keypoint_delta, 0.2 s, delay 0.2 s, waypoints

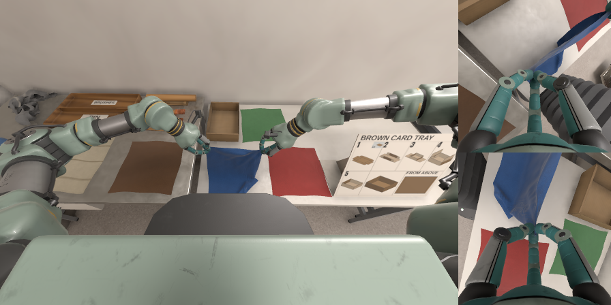R 141 514 347, -47 88 7, 19 2 98, 1, tips 0 -9 146, 6 5 147, -8 2 147. L -94 514 349, 50 87 6, 87 -49 -8, 0, tips 0 6 148, 8 -6 149, -6 -3 149. Base. Head 0 57. Camera 1495, 0 84 54, 100 0 0

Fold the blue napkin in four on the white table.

R501538540498499503501498512t500514493i483488487m519491487 L501538543512491501486506504t500483491i478514485m522512485 B500500500
